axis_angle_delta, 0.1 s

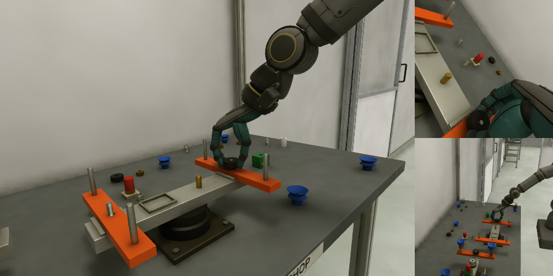R 469 118 94, -1 0 -100, 96 29 -1, 24, tips 13 21 104, 18 58 105, 4 58 105. Base. Camera 159 423 247, 76 -61 -23, -64 -77 -6

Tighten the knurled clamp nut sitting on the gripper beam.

position: 0.0 0.1 0.0; rotation: -0.02 0.00 -1.00 16.8; gripper: 0.9; thumb: 0.1 1.3 -0.3; index: -0.1 -1.0 -0.2; middle: 0.0 -0.6 -0.2
